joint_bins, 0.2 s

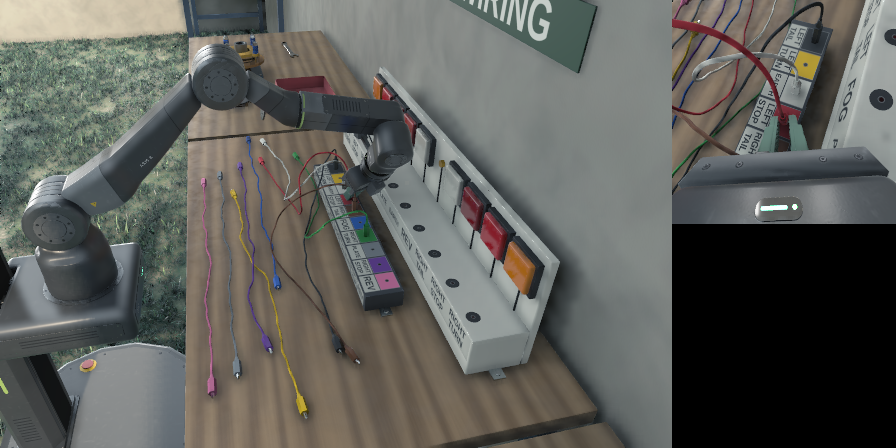R joints 0 61 41 32 94 -116, 694 67 841, -24 53 -81, 91 42 0, 13. Torso joints 343. Base. Camera 407 -982 1520, 19 79 -58, 97 -23 0

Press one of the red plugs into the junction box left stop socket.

128 128 128 128 128 128 66 128 128 128 128
